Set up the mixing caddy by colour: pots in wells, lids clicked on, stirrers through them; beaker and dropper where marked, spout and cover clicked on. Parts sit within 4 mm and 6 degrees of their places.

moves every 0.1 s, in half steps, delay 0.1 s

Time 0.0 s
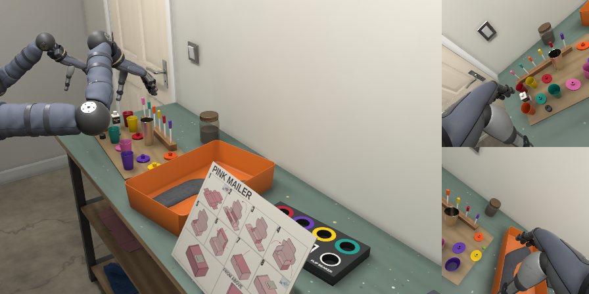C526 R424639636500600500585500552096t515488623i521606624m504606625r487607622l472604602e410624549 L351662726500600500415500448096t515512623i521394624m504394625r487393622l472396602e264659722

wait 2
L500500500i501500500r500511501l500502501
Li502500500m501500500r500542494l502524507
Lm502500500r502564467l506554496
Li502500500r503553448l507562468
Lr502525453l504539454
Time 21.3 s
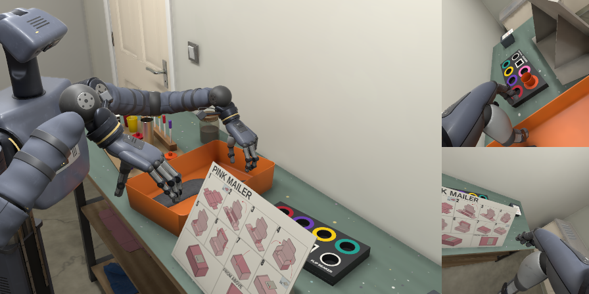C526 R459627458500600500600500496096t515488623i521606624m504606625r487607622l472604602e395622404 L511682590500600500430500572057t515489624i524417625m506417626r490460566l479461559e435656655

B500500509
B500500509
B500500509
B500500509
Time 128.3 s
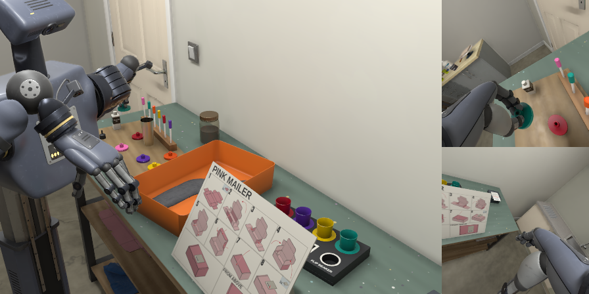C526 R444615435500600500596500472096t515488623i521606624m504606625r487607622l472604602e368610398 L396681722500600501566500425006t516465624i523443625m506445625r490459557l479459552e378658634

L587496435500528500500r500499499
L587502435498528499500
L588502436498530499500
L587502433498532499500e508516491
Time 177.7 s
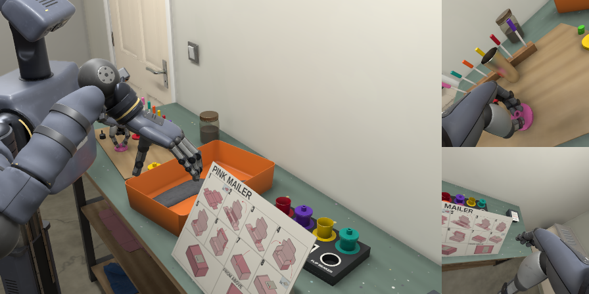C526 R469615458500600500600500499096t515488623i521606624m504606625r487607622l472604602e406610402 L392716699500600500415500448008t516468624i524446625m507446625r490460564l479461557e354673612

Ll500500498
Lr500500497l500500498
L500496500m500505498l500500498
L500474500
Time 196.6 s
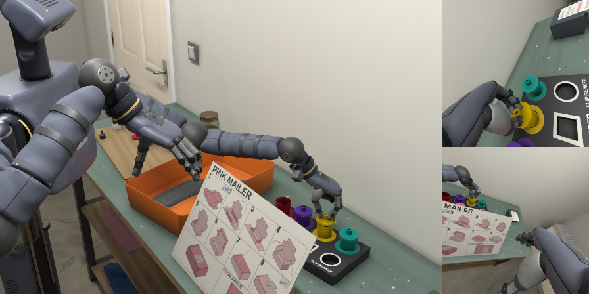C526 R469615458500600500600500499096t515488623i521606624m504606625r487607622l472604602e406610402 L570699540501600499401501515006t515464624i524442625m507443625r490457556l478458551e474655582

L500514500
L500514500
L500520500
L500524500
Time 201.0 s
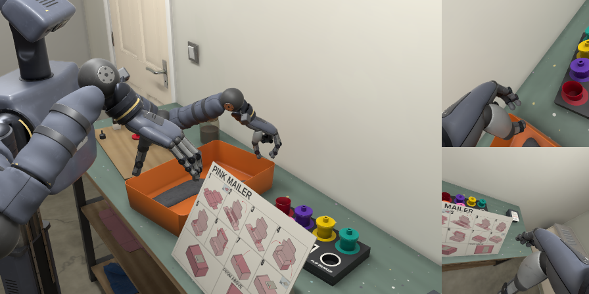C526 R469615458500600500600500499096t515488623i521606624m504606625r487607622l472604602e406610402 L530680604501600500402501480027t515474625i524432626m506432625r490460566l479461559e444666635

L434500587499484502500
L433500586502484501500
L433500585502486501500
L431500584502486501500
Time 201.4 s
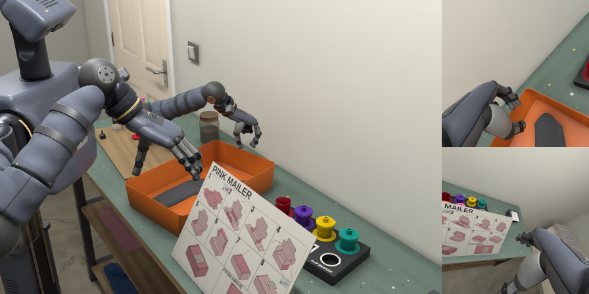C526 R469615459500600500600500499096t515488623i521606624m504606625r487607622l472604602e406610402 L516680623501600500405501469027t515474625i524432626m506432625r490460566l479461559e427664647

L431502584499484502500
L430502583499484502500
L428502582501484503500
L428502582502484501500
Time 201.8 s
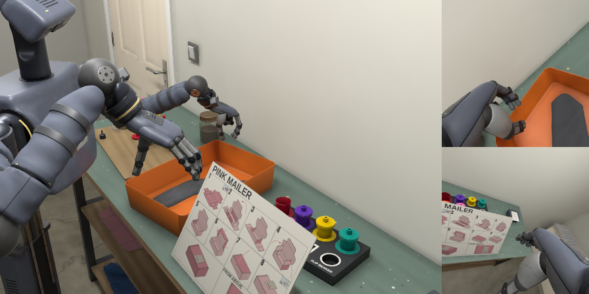C526 R469615459500600500600500499096t515488623i521606624m504606625r487607622l472604602e406610402 L500680641501600499409501458027t515474625i524432626m506432625r490460566l479461559e409665650

L426502581502484501500
L424502581501484503500
L425502579499484502500
L425502579500484500500
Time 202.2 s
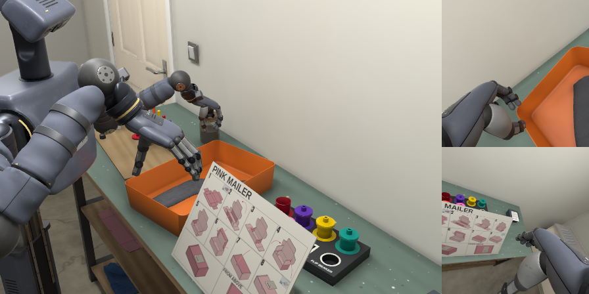C526 R469615458500600500600500499096t515488623i521606624m504606625r487607622l472604602e406610402 L484680659501600500415500448027t515474625i524432626m506432625r490460566l479461559e393668647

L423502578502484501500
L422500575502484501500
L423500574500484500500e448492484
L420500575499484502500e452490486
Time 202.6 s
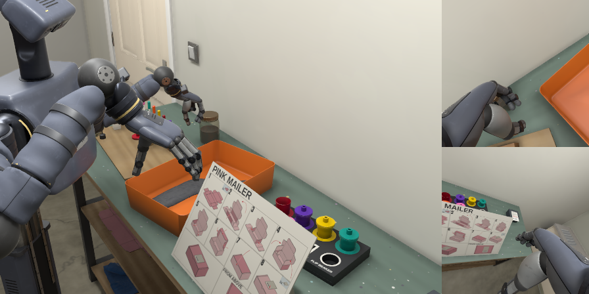C526 R469615459500600500600500499096t515488623i521606624m504606625r487607622l472604602e406610402 L467680675501600500422501438027t515474625i524432626m506432625r490460566l479461559e380669642

L418500574501486503500
L419502572502486501500
L419500572500486500500
L418500569500486500500
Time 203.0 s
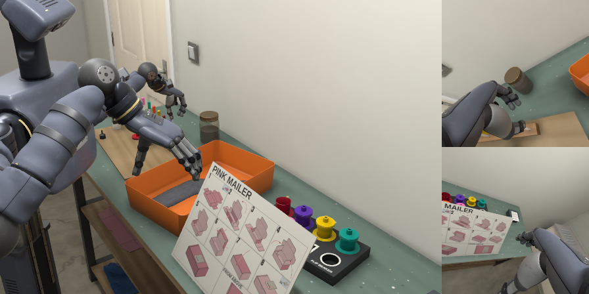C526 R469615459500600500600500499096t515488623i521606624m504606625r487607622l472604602e406610402 L449681691501600500429500429027t515474625i524432626m506432625r490460566l479461559e371667638

L416500569502486501500
L416500569502486501500
L414504568499486502500
L415508566499486502500
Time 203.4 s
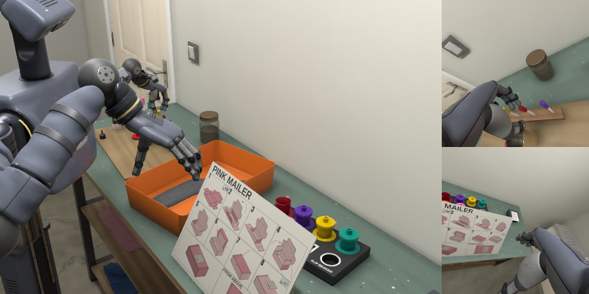C526 R469615458500600500600500499096t515488623i521606624m504606625r487607622l472604602e406610402 L431680707501600500437500422027t515474625i524432626m506432625r490460566l479461559e364665637

L416520564500486500500
L419534561502486501500
L430554553502488501500
L443574541502488501500
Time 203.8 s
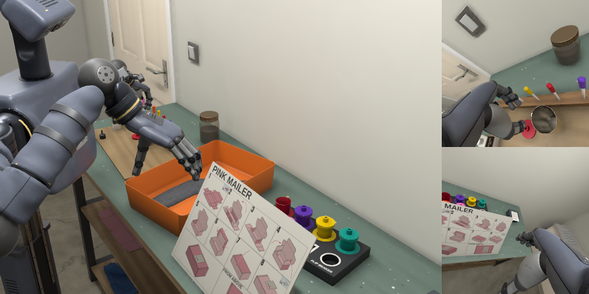C526 R469615459500600500600500499096t515488623i521606624m504606625r487607622l472604602e406610402 L413686720500600500445500416027t515474625i524432626m506432625r490460566l479461559e361663636

L460584527500490500500
L478580515500492500500
L493566506502494501500
L499550502502496501500
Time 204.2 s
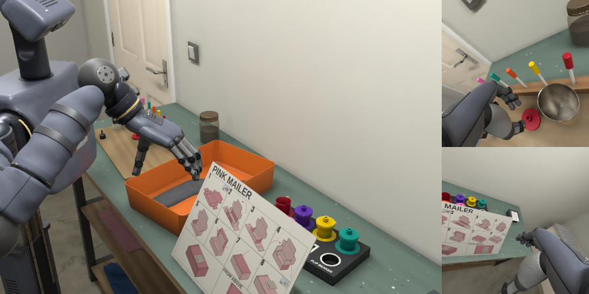C526 R469615459500600500600500499096t515488623i521606624m504606625r487607622l472604602e406610402 L405703725500600499451500413027t515474625i524432626m506432625r490460566l479461559e362667633

L500530500
hold
L501502498
hold
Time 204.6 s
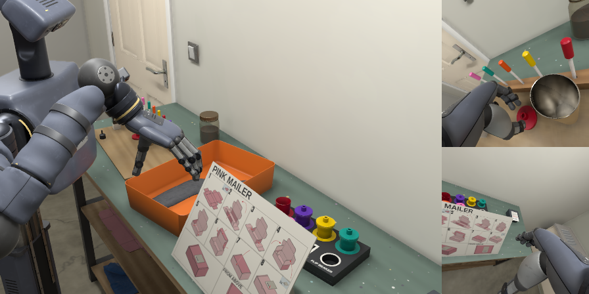C526 R469615459500600500600500499096t515488623i521606624m504606625r487607622l472604602e406610402 L405709725500600500452500412027t515474625i524432626m506432625r490460566l479461559e364669632

L500500500
L500504500
L500514500
L500524500
L500528500
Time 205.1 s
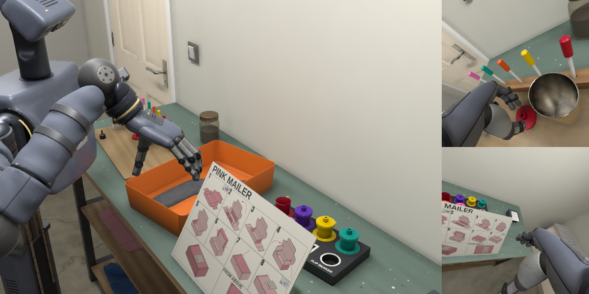C526 R469615459500600500600500499096t515488623i521606624m504606625r487607622l472604602e406610402 L405710725500600500452500412027t515474625i524432626m506432625r490460566l479461559e364669631

L500524500t500493500i500506500m500504501
L500518500
L500512500t500493499i500506500m500505500
Lt500493499i500506499m500506499
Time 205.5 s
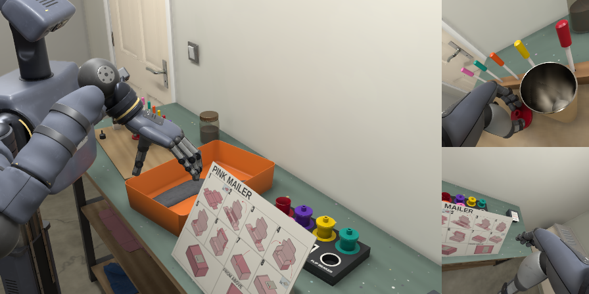C526 R469615459500600500600500499096t515488623i521606624m504606625r487607622l472604602e406610402 L405716725500600500452500412019t515470625i524436626m506435626r490460566l479461559e365671631

Lt500494500i500506500m500506500
Lt500495500i500506500m500501500
Lt500495500i500505500m500499500
Lt500499499i500505500
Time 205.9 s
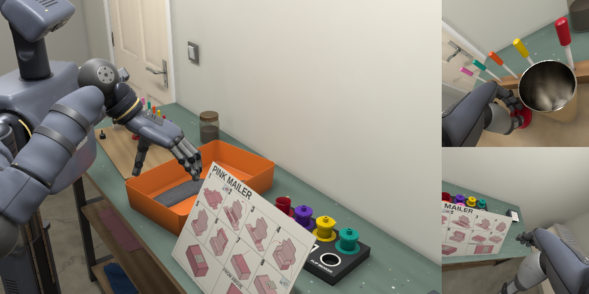C526 R469615458500600500600500499096t515488623i521606624m504606625r487607622l472604602e406610402 L405716725500600500452500412009t515465625i524442626m506439626r490460566l479461559e365671631

Lt500492498i499503499m500506499
Lt501488496i498504498m499509497r500500497l500500498
Lt502483494i498505497m499510496
Lr500500497l501500497
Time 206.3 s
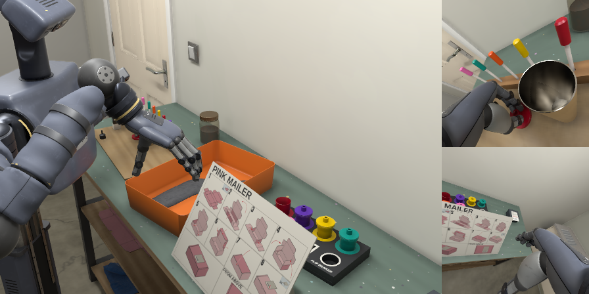C526 R469615458500600500600500499096t515488623i521606624m504606625r487607622l472604602e406610402 L405716725500600500452500412006t515463625i524445626m506439626r490460565l479461559e365671631

Li499506498m500509496r500500497
L500488500t500486495l501499498
L500462500t499486495r500500497l500500498
L499430502
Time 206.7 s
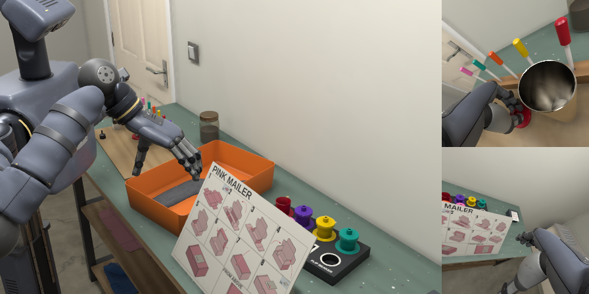C526 R469615459500600500600500499096t515488623i521606624m504606625r487607622l472604602e406610402 L405715725500600500452500412004t517462624i524445625m506440626r490460561l479460556e365671631

L500406500t498490497i499503499m500507498r500499497l500500498
L501394498l500499498
L505390493500502500500m500508497r500499498l500499498
L521400481500506500500t500488496i499504498m500509496r500499498l500499498
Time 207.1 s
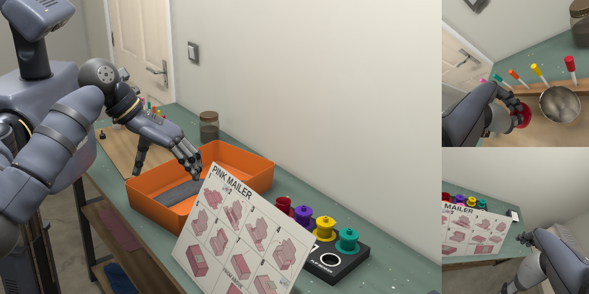C526 R469615459500600500600500499096t515488623i521606624m504606625r487607622l472604602e406610402 L405697725500600500452500412005t515463625i524445625m506439626r490460558l479460553e361665634

L543418460500508500500t500487496
L560442441497508501500t500486495i499505498m499510496r500499499l500499499
L573468431498508499500t500485495r499499499l500499499
L578488425500508500500
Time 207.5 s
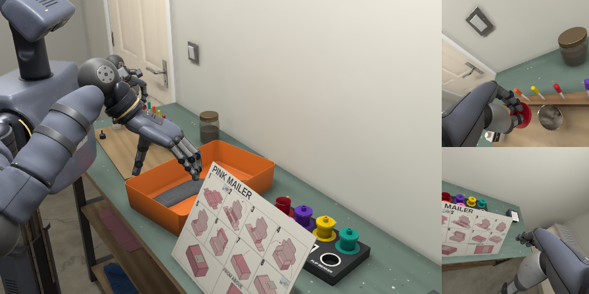C526 R469615459500600500600500499096t515488623i521606624m504606625r487607622l472604602e406610402 L414679717500600500448500415005t515463625i524445625m506440626r490459557l478459551e359661636

L579498423500510500500r499498499
L580500421498510499500
L578500420498510499500
L578500420500510500500
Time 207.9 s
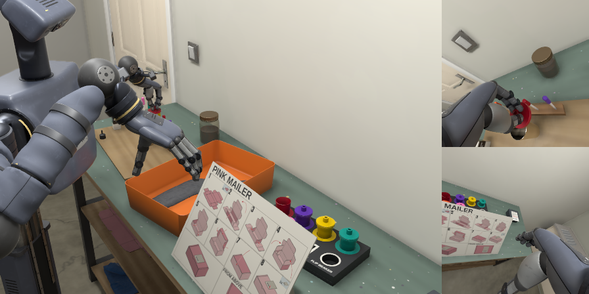C526 R469615459500600500600500499096t515488623i521606624m504606625r487607622l472604602e406610402 L431677700500600500442500418004t515462625i524446625m506439626r489457556l478458551e362664635

L578500420498510499500
L578500420498512499500
L578500420500512500500
L576500419500510500500t499486495i499504499m500511495
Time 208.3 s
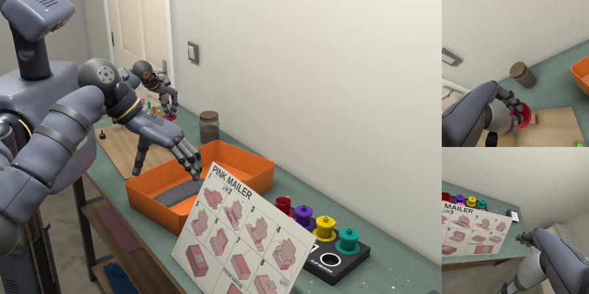C526 R469615458500600500600500499096t515488623i521606624m504606625r487607622l472604602e406610402 L448677683500600500436500423004t515462625i524446625m506439626r489457556l478458551e368667636

L576498419498510499500
L574498419498512499500
L574500419500512500500
L575500417500512500500
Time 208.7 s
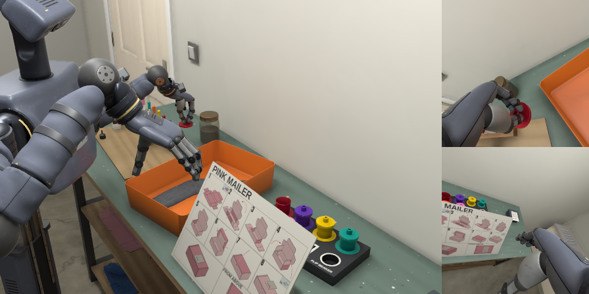C526 R469615459500600500600500499096t515488623i521606624m504606625r487607622l472604602e406610402 L465677665500600500430500429004t515462625i524446625m506440626r489457556l478458551e378669641

L575500417498512499500
L573500416498510499500
L573498416500510500500
L573498416500512500500e586484522
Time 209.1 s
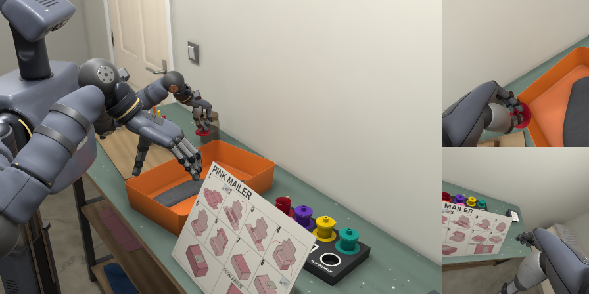C526 R469615459500600500600500499096t515488623i521606624m504606625r487607622l472604602e406610402 L481677647500600500424500435004t515462625i524446625m506440626r489457556l478458551e394669646

L571500415498512499500e589482516
L571500415498512499500
L570500413498510499500
L571500411498510499500
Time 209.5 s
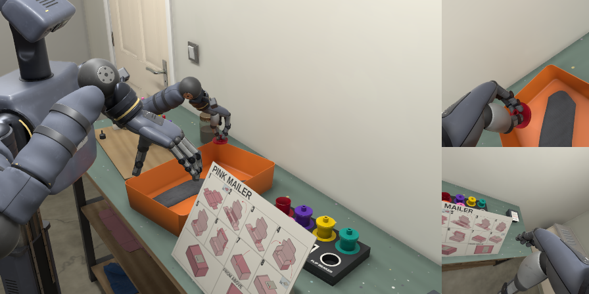C526 R469615459500600500600500499096t515488623i521606624m504606625r487607622l472604602e406610402 L497677628500600501419500442004t515462625i524446625m506440626r489457556l478458551e414665650

L570500413498512499500
L570500413498512499500
L569502410498512499500
L569504410498512499500
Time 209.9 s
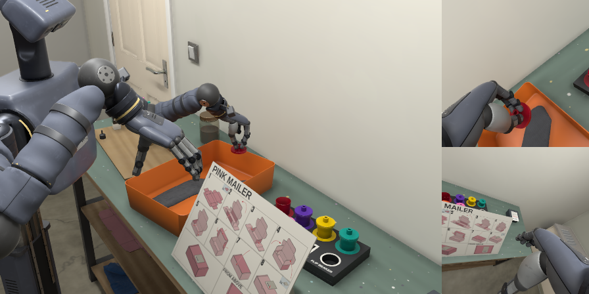C526 R469615459500600500600500499096t515488623i521606624m504606625r487607622l472604602e406610402 L512677610500600501415500448004t515462625i524446625m506440626r489457556l478458551e435664643

L569508410498510499500
L567512409498510499500t498486495
L565518408498510499500
L564528412499510497500
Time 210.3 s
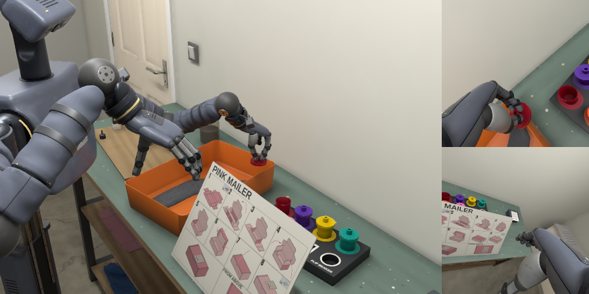C526 R469615459500600500600500499096t515488623i521606624m504606625r487607622l472604602e406610402 L527679590499600500411499455004t515462625i524446625m506440626r489457556l478458551e452666627

L560540417499510497500
L550550430498508499500
L535558448498506499500
L522556468500506500500
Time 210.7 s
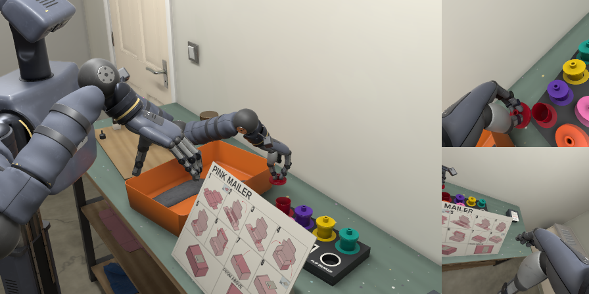C526 R469615458500600500600500499096t515488623i521606624m504606625r487607622l472604602e406610402 L540687573500600500408500461004t515462625i524446625m506439626r489457556l478458551e460667612

L511548485
L502532494499502497500
hold
hold
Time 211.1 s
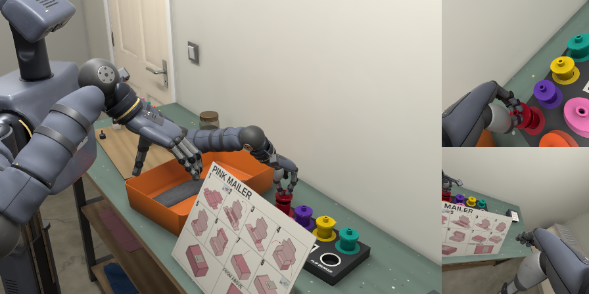C526 R469615458500600500600500499096t515488623i521606624m504606625r487607622l472604602e406610402 L544697568500600500407500463004t515462625i524446625m506439626r489457556l478458551e460670608

L499500502
hold
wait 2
L497498501
hold
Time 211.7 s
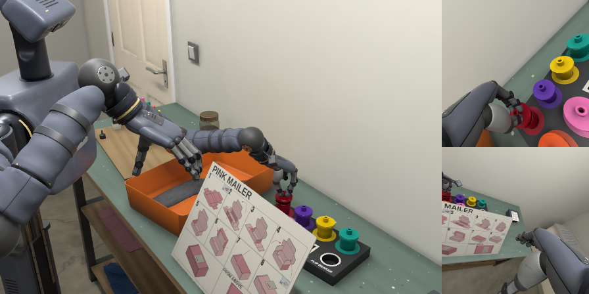C526 R469615459500600500600500499096t515488623i521606624m504606625r487607622l472604602e406610402 L544697568500600500407500463004t515462625i524446625m506439626r489457556l478458551e459670608

hold
Li499503499m500512494
hold
Lt498484494i499504498m500513493
L499504497t499480492i499506497m499514493
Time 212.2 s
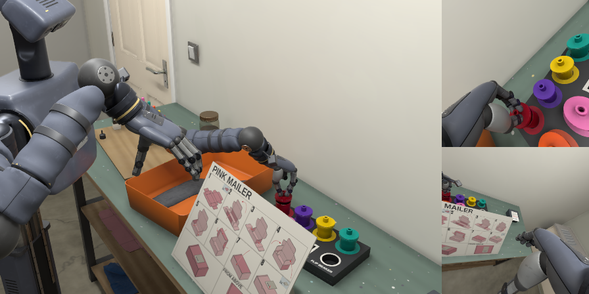C526 R469615458500600500600500499096t515488623i521606624m504606625r487607622l472604602e406610402 L543697568500600500407500463004t515462625i523446625m506440626r489457556l478458551e459670609

L499508493501500498500
L498512495t500479492i499505498m499515493
L498514499i499504499
L500514500
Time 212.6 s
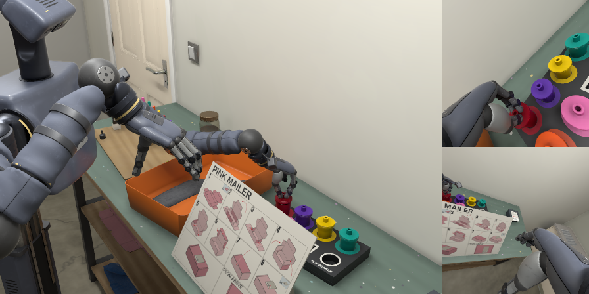C526 R469615458500600500600500499096t515488623i521606624m504606625r487607622l472604602e406610402 L543698567501600500407501463003t514462624i524447624m505440626r489457556l478458551e459671608

L500514500
L500516500
L499518502
L499522502
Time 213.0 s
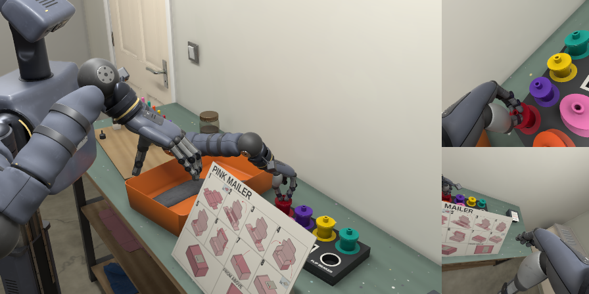C526 R469615458500600500600500499096t515488623i521606624m504606625r487607622l472604602e406610402 L543701567502600500407502463003t514462624i524447625m506440626r489457556l478458551e458671608

L499528502
L500534500
L500538500t503479491i498507497m500512495
hold
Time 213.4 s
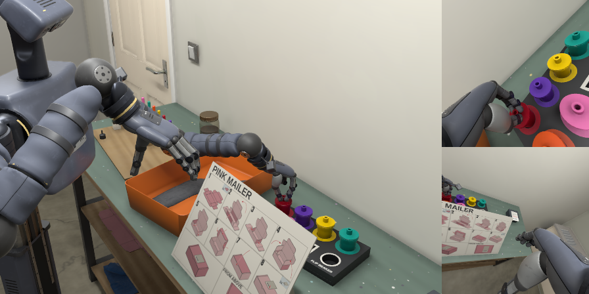C526 R468615458501600500600499499096t515488623i521606624m504606625r487607622l472604602e406610402 L543701567503600500407502463003t514461624i524447625m506439626r489457556l478458551e458671608

hold
L501538503
hold
L501536503t502484494i499505497m500510496
L501518503t501495498i499502499m500503499e499498506
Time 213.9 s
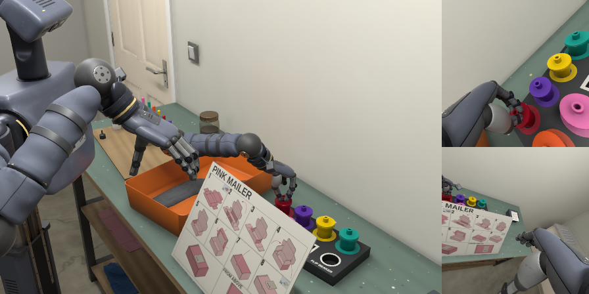C526 R468615458501600500600499499096t515488623i521606624m504606625r487607622l472604602e406610402 L543701567503600500407502463003t515461624i524447624m506439625r489457556l478458551e458672608

L499502502t500501500i500499500m500499500
L502498501t500503500i500498500m500498500
Lt500503500i500497500m500497500
R497498501 Lt500504500i500495500m500496500
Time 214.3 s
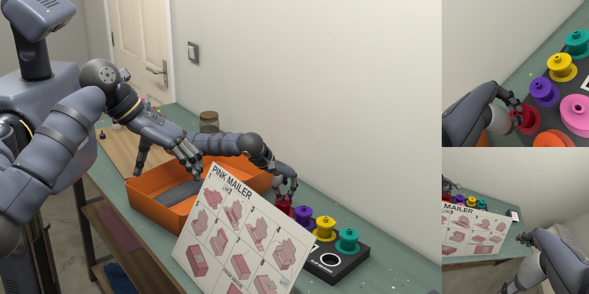C526 R470615459500600500600500499096t515488623i521606624m504606625r487607622l472604602e406610402 L544701567501600500407501463007t515464624i524446624m506437625r489457556l478458551e458671608

L497500501t500511500i501487501m500492500r500502504l501502504
Li500489501m500495500r500501503l500501503
L501498503t500507500m500499500r500502507l501502506
L501476503r500501504
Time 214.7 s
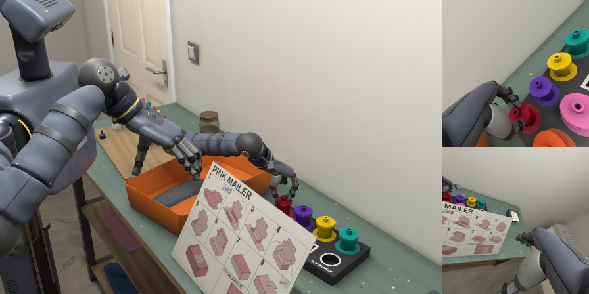C526 R469615459500600500600500499096t515488623i521606624m504606625r487607622l472604602e406610402 L543701568501600500407501463026t515473624i524434625m506430625r490458559l478459554e458671609

L499452508500498500500i500499500r500500504l500500503
L496436531500494500500r500500502l500500502
R496500498 L491432557500490500500r500500502
L486444583500488500500
